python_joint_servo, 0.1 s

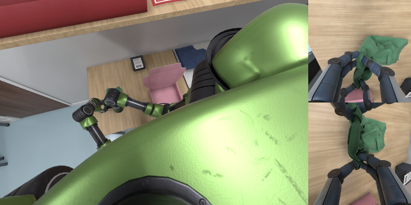R joints -42 4 105 15 -109 62, 424 60 906, 47 -2 -88, 84 -30 46, 0, tips 0 -6 146, 12 6 147, -12 5 147. L joints 0 -11 118 24 -68 156, 458 162 910, 4 -14 -99, 91 -41 9, 1, tips 0 11 146, 12 -7 147, -12 -6 147. Torso joints 693. Base. Camera 75 -28 1670, 26 -18 -95, -56 -83 0
right.servo_j([-0.728, 0.061, 1.831, 0.262, -1.897, 1.075])
right.gripper.move(0.000)
right.move_thumb(0.000, -0.006, 0.146)
right.move_index(0.012, 0.006, 0.147)
right.move_middle(-0.012, 0.005, 0.147)
left.servo_j([0.002, -0.191, 2.062, 0.415, -1.182, 2.729])
left.gripper.move(0.001)
left.move_thumb(0.000, 0.011, 0.146)
left.move_index(0.012, -0.007, 0.147)
left.move_middle(-0.012, -0.006, 0.147)
torso.move(0.693)
base.move(0.000, 0.000, 0.000)

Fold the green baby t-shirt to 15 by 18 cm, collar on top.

right.servo_j([-0.728, 0.058, 1.831, 0.269, -1.895, 1.077])
right.move_thumb(0.000, 0.021, 0.129)
right.move_index(0.012, -0.015, 0.136)
right.move_middle(-0.012, -0.018, 0.135)
left.servo_j([0.003, -0.197, 2.061, 0.419, -1.174, 2.723])
left.gripper.move(0.000)
left.move_thumb(0.000, -0.016, 0.131)
left.move_index(0.012, 0.015, 0.136)
left.move_middle(-0.012, 0.015, 0.136)
